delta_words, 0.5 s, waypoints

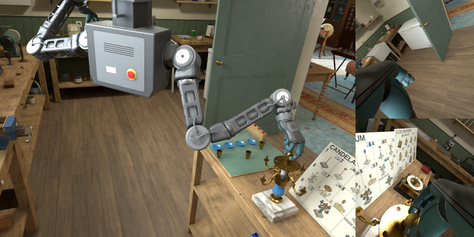R 479 576 863, 0 100 0, 39 0 -92, 21, tips 16 29 124, 24 64 125, 6 64 125, -10 43 56. L -498 290 1666, 0 100 0, -43 0 -90, 96, tips 15 12 123, 21 -106 124, 4 -106 125, -13 -107 122. Base. Camera 861, 3 46 89, 100 -6 0

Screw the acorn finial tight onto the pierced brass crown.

R left 1 near 1 ccw 47 open 8t499497500i500504500m500505500r500498502 L right 0 B500500500
